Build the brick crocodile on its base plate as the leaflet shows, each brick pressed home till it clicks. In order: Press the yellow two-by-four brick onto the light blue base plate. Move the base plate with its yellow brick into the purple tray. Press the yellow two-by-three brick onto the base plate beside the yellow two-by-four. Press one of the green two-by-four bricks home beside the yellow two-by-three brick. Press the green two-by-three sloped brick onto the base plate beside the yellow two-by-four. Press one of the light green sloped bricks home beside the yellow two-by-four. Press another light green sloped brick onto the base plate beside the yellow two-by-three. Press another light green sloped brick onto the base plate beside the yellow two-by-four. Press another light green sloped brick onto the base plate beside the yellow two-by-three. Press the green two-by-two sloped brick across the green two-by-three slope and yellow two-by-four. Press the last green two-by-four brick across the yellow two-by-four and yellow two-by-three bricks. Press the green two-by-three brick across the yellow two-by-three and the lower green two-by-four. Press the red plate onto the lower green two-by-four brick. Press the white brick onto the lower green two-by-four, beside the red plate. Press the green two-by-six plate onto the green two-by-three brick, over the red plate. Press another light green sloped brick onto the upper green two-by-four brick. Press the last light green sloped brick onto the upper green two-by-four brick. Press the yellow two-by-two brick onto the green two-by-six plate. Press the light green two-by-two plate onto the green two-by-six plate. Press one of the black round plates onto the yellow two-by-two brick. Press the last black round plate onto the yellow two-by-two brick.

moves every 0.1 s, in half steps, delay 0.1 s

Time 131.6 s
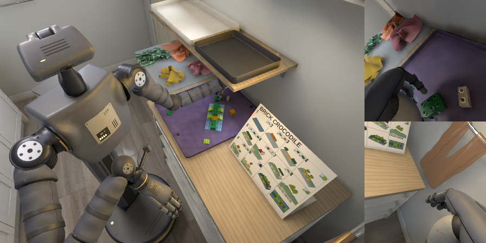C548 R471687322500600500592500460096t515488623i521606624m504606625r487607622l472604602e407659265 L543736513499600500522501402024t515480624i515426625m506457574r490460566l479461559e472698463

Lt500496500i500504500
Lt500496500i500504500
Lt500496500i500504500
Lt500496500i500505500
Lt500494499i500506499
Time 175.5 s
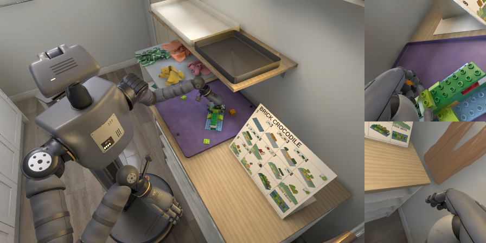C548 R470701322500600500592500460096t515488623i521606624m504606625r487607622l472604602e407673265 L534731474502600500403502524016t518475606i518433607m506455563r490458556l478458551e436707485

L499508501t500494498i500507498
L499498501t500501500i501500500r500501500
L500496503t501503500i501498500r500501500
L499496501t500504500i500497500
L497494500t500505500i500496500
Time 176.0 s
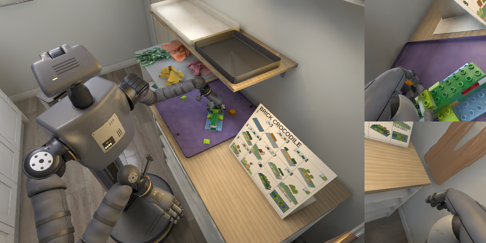C548 R471701322500600500592500460096t515488623i521606624m504606625r487607622l472604602e407673265 L534730475500600500403500524019t518477606i518431608m506455563r490458556l478458550e436707486

L499488499t499504500i499493500m500501505r500500503l501502502
L500470500i499495500m500501506r500501503l501502505
L499454504499498501500t499501500m500500506r500501507l500501504
L480446520499488501500t499500500i499500500m500500506l500501506
L460448536500478500500m500500505
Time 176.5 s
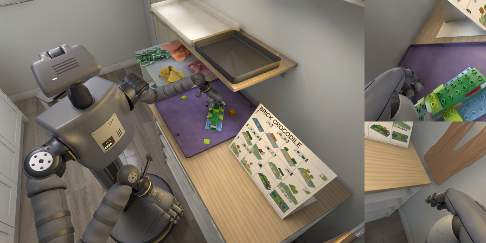C548 R471701322500600500592500460096t515488623i521606624m504606625r487607622l472604602e407673265 L533721476500600500402500521026t517481606i517425608m506456570r490460562l478460555e437705488

L442468555500470500500m500501504r500500502l501501504
L432488564501466501500r500500502
L427498569501464501500r500500502
L427500569500464500500
L427500569500464500500
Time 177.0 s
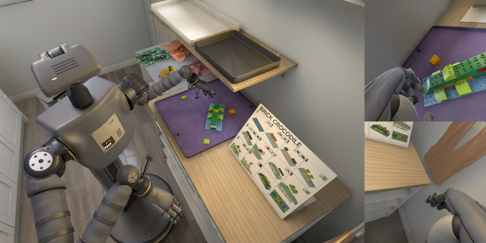C548 R471701322500600500592500460096t515488623i521606624m504606625r487607622l472604602e407673265 L515717493501600500401500490025t517481606i516425608m506457574r490460566l479461559e421706484

L427500569501464501500
L427500569500466503500
L427502569500466500500
L429506570500464500500
L429512567501464501500
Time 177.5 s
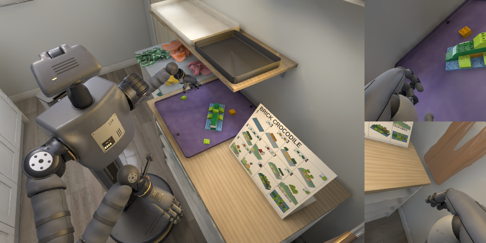C548 R471701322500600500592500460096t515488623i521606624m504606625r487607622l472604602e407673265 L495718511501600499409500458025t517481606i516425608m506457574r490460566l479461559e407706478

L440536556501464501500
L453560543501466501500
L474562525501474501500
L491550508500482500500
L499528501500490500500
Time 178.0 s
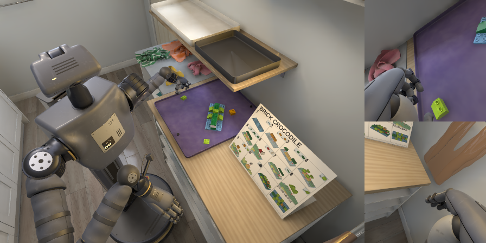C548 R471701322500600500592500460096t515488623i521606624m504606625r487607622l472604602e407673265 L485730521500600500424500435025t517481606i516425608m506457574r490460566l479461560e402710468

hold
hold
L501518499500498500500
L501538499500496500500
L501544499
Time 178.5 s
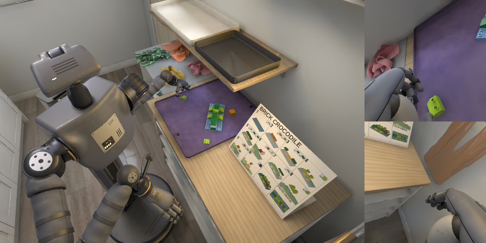C548 R471701322500600500592500460096t515488623i521606624m504606625r487607622l472604602e407673265 L485734521500600500426500433025t517481606i516425608m506457574r490460566l479461560e402711466

L500538500t500496500i500504500
L500526500t500495500i500505500
L500514500i500505500
L500506500i500505500
Li500505500
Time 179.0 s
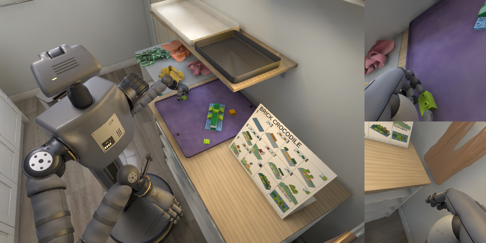C548 R471701322500600500592500460096t515488623i521606624m504606625r487607622l472604602e407673265 L485741521500600500426500433018t516477606i517431608m506457574r490460566l479461560e402713462

Lt501498500i501505500
Lt501498499i501504498
Lt501489496i502511494m500500498r500500498l500499498
Lt501481492i503517490m500500497r500500497l501500497
L500496500t502479491i504519489m500500497l501500497
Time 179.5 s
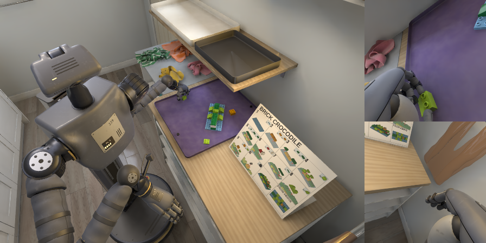C548 R471701322500600500592500460096t515488623i521606624m504606625r487607622l472604602e407673265 L485741521500600500426500433015t517476606i517433607m506457572r490459564l479461558e402713462

L500478500t502477490i505521488m500500497r500500497l501500497
L500454500m500500497r500500497e504494516
L506430494500512500500m500500497l500500498e504486533
L516418487500524500500i505522488m500500497r500500497l500500498
L536428473500532500500
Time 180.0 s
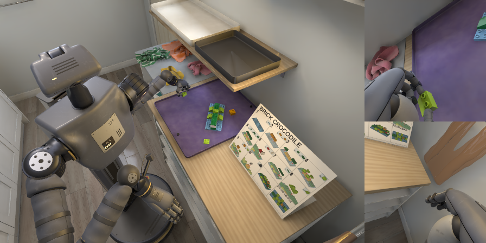C548 R471701322500600500592500460096t515488623i521606624m504606625r487607622l472604602e407673265 L486730520500600500422500437015t518475607i517433608m506457568r490460560l479461555e403711466

L554448461500536500500m500500497r500499497l500499498
L568472450500536500500
L573488446500536500500
L574496444500536500500t501477489m500499498r500499499l500499499
L574500444499536501500
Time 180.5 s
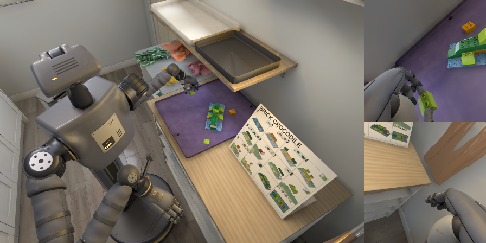C548 R471701322500600500592500460096t515488623i521606624m504606625r487607622l472604602e407673265 L502720508500600501406500465015t518475607i517433608m506457565r490459557l479460552e410707478

L574500444499536499500
L574500444499534499500m500499499r499499499l500499499
L574500444499534499500
L575500443500536500500
L574502444500536500500
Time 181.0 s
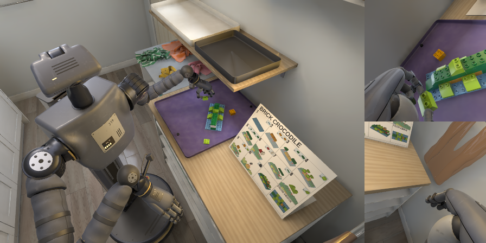C548 R471701322500600500592500460096t515488623i521606624m504606625r487607622l472604602e407673265 L524720492499600500400499501016t518475607i517433608m506455563r490458556l478458551e429705487

L570506446499534499500
L553512459499528499500
L533516476499518499500
L514510489499508499500
hold
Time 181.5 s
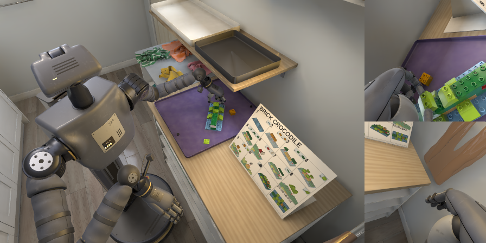C548 R471701322500600500592500460096t515488623i521606624m504606625r487607622l472604602e407673265 L536723483499600500403499523016t518475607i517433608m506455563r490458556l478458551e440703490

L499500499
hold
L500502500501502499500
L500512500501504499500
L501522499500508500500
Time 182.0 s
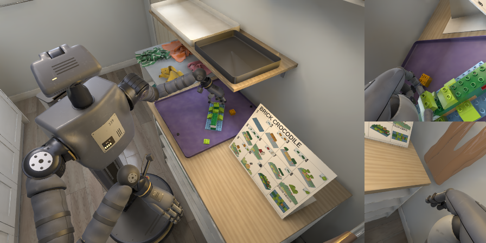C548 R471701322500600500592500460096t515488623i521606624m504606625r487607622l472604602e407673265 L536724483500600500403500524016t518475607i517433608m506455563r490458556l478458551e439703489

L500524497
L500520497
L499516499
L500510497
L503504497
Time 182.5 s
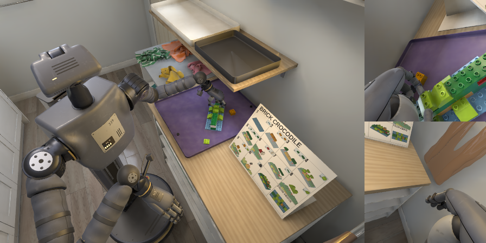C548 R471701322500600500592500460096t515488623i521606624m504606625r487607622l472604602e407673265 L536729482500600500404500527016t518475607i517433608m506455563r490458556l478458551e438704489

L503502497
L499502499
L493502501
L497502503t500478489
L504502501
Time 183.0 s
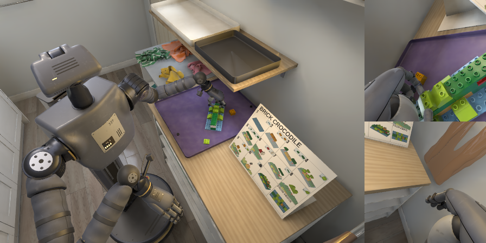C548 R471701322500600500592500460096t515488623i521606624m504606625r487607622l472604602e407673265 L536729482500600500404500527016t518475607i517433608m506455563r490458556l478458551e438704488

L503502500
L499506501
L497514500499500499500
L497522500
L499526501501500504500
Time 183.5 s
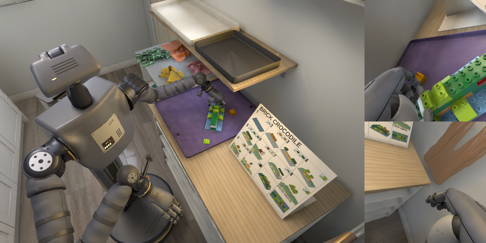C548 R471701322500600500592500460096t515488623i521606624m504606625r487607622l472604602e407673265 L536730482502600500404502526016t517475607i517433608m506455563r490458556l478458551e438705488

L499526501503500511500
L499526501501500507500
L499526501499500499500t502478490
hold
hold
